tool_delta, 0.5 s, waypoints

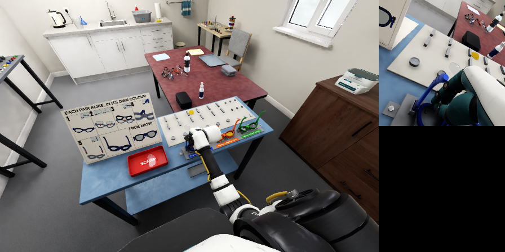R 11 667 491, -19 98 -1, -30 -5 95, 0, tips 16 43 124, 24 50 125, 6 49 124, -10 42 61, -21 41 55. Base. Head -23 47. Camera 714, 0 73 68, 100 0 0

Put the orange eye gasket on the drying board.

R507515475501501500516t499488501i500512500m500513501r500499505l500500503 B500500500
